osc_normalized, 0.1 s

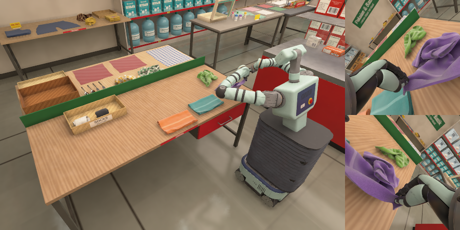R 539 -72 882, 0 0 -100, 100 1 0, 0, tips 13 31 106, 19 43 106, 4 42 106. L 536 140 882, 0 0 -100, -98 -21 0, 0, tips 14 -41 101, 19 -43 104, 5 -46 104. Base. Camera -421 1405 1814, 63 -44 -64, -58 -82 0

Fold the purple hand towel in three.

[0.017, -0.020, 0.083, 0.000, 0.000, 0.000, 1.00, 0.000, 0.000, 0.000, 0.000, 0.000, 0.000, 0.000, 0.000, 0.000, 0.021, -0.007, 0.080, 0.000, 0.000, 0.000, 1.00, 0.000, 0.000, 0.000, 0.000, 0.000, 0.000, 0.000, 0.000, 0.000, 0.000, 0.000, 0.000]
